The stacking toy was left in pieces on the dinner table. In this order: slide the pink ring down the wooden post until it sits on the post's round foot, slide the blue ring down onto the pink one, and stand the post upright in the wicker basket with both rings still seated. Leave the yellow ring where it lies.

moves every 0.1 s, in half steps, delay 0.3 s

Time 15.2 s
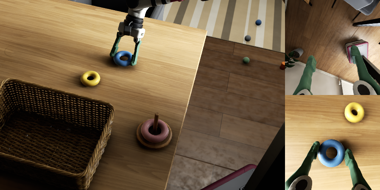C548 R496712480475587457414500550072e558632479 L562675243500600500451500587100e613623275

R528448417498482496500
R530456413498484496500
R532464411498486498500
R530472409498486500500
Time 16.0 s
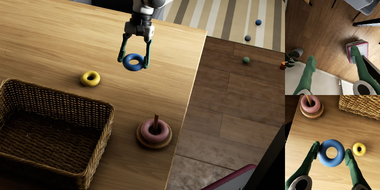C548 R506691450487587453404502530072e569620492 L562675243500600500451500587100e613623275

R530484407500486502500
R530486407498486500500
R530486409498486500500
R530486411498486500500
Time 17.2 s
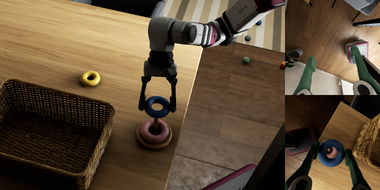C548 R523683398499587450400500503072e574658456 L562675242500600500451500587100e613623275

hold
R500510498
R502522498
R502538500
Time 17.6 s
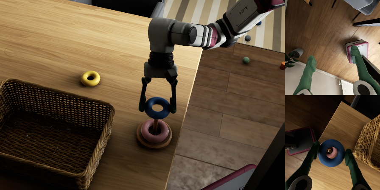C548 R523684398499586450400500502072e574658455 L562675243500600500451500587100e613623275

R500552500
R500556500
R500554500
R500546502
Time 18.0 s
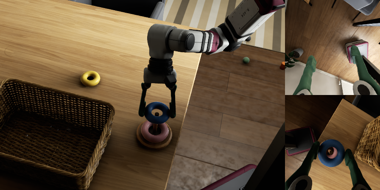C548 R524690398499586450400500502072e577660452 L562675243500600500451500587100e613623275

R500536502
R502524500
R500514500500500502516
R500506500
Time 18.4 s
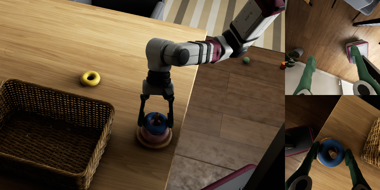C548 R523702398499586450400500502072e581662448 L562675243500600500451500587100e613623275

R500502500
hold
hold
hold
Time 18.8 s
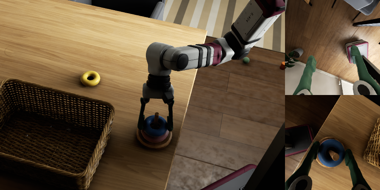C548 R524705398499586450400500502074e582662447 L562675243500600500451500587100e613623275

hold
hold
R500494500
R500488500498500500500
R500482502496500498500
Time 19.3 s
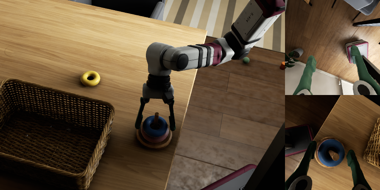C548 R524705398499586450400500502088e582662447 L562675243500600500451500587100e613623275

R500478502494500498500
R500476502494500500500
R500480502494500500460
R500484500494500500460
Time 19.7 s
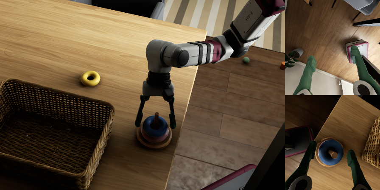C548 R523702398499585448400500502088e582662448 L562675243500600500451500587100e613623275

R500488500494500500460
hold
R500498500496500500500
R500498500498500500500
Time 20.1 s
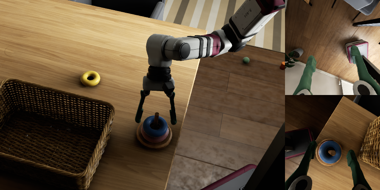C548 R523697398499583444400500502088e581660453 L562675243500600500451500587100e613623275

hold
R500500500500500500460
R500500500500500500460
R500500500500500500460
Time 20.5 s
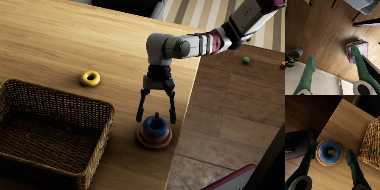C548 R523697398499582443400500502080e580660455 L562675243500600500451500587100e613623275

R500500500500500500460
R500500500500500500460
R500500500500500500460
hold
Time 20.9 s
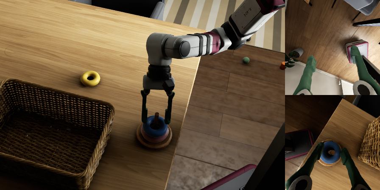C548 R523697398499582443400500502045e580660455 L562675243500600500451500587100e613623275

hold
hold
hold
hold
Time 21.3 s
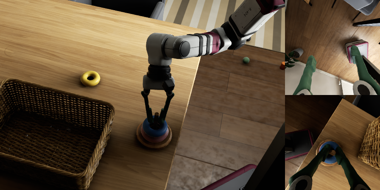C548 R523697398499582443400500502012e580660455 L562675243500600500451500587100e613623275

R500486502500502500500
R500470502500506500500
R500446502500508500500
R498424502500510500500
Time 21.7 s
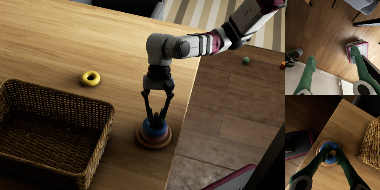C548 R523697398499582443400500502011e580660455 L562675243500600500451500587100e613623275

R494410498500508502500
R488406492498508502500
R474414489498508500500
R458422483498508500500
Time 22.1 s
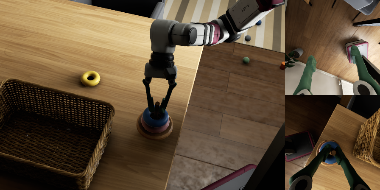C548 R523683399495582443400500509010e578657460 L562675243500600500451500587100e613623275

R438436479500508500500
R421450478500510500500
R411464478498514502500
R407474478500518502500
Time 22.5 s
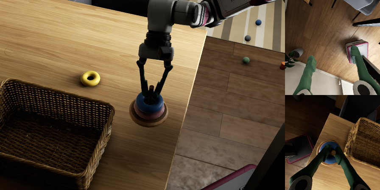C548 R516665396492582443401500515010e563648466 L562675243500600500452500587100e613623275

R405486478500520502500
R403494476500522502500
R403502474500522502500
R405508472500520502500
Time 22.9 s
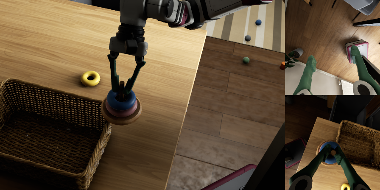C548 R496658391486582445403501526010e547644457 L562675243500600500451500587100e613623275

R407510472500518502500
R409510476500518502500
R422508480500518502500
R438506483502514502500
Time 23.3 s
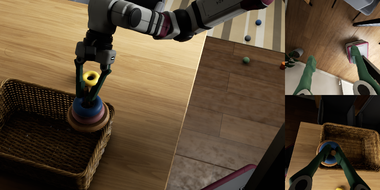C548 R474659385478582447408501540010e538642440 L562675243500600500451500587100e613623275

R458504489502510502500
R476502493
R492500498
hold
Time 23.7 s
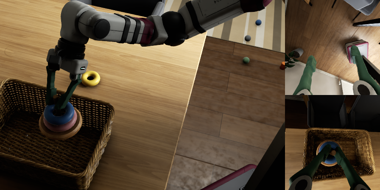C548 R457661380472582450413501550010e530634427 L562675243500600500451500587100e613623275

hold
hold
R500514500
R500534500
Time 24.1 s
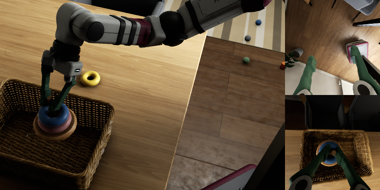C548 R455661380471582451414500551010e529632424 L562675243500600500451500587100e613623275

R500562500
R500582500
R502590500
R502588500
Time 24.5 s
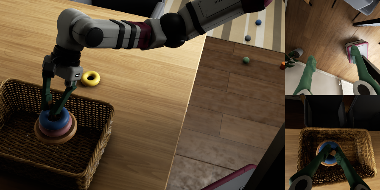C548 R455669380471582451414500551010e530634423 L562675243500600500452500587100e613623275

R502574500
R502556500
R502534500
R502520500500502500521
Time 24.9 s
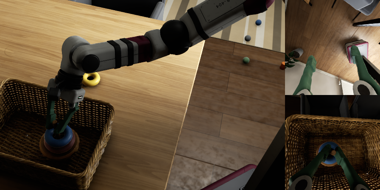C548 R455689380471582451414500551010e532636419 L562675243500600500451500587100e613623275

R502510500
R500502500
hold
hold
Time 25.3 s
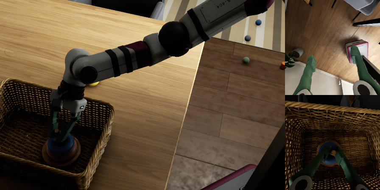C548 R455695379470582451415500552010e531635417 L562675243500600500451500587100e613623275

hold
hold
hold
hold
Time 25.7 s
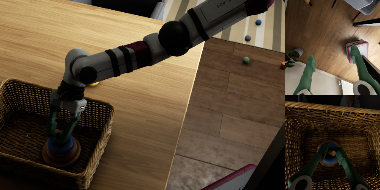C548 R455695379470582451415500552028e531634416 L562675243500600500451500587100e613623275

hold
R500490500500500500540
R500474500500500500540
R500450502500500500540
R502432502500500500540
R502418500500500500540
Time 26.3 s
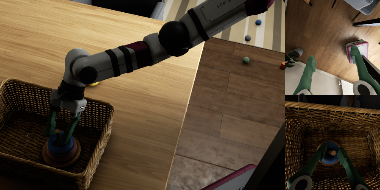C548 R455694379470582451415500552032e531635417 L562675243500600500451500587100e613623275

R500412500500498500540
R500414500500498500540
R500422500500500498534
R500444500
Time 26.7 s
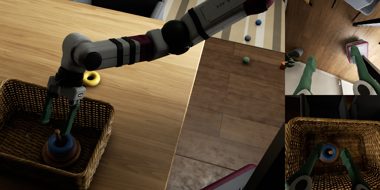C548 R455677379470582451415499552061e532636422 L562675243500600500451500587100e613623275

R500466500
R500484500
hold
hold
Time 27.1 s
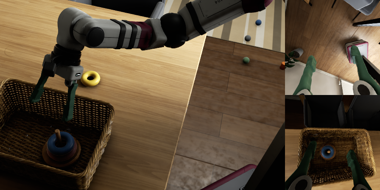C548 R455663380470582451415500552093e529633424 L562675243500600500451500587100e613623275

R500500500
hold
hold
hold
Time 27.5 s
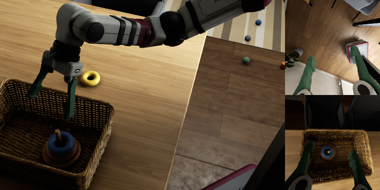C548 R455662380470582451415500552100e529632424 L562675243500600500451500587100e613623275

hold
hold
hold
hold
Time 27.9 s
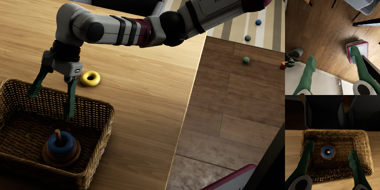C548 R455661380470582451415500552100e529632424 L562675243500600500451500587100e613623275

hold
hold
hold
hold
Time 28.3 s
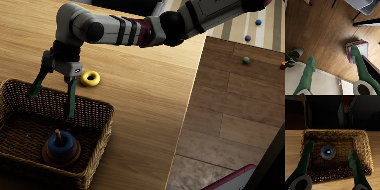C548 R455661380470582451415500552100e529632424 L562675243500600500451500587100e613623275

done
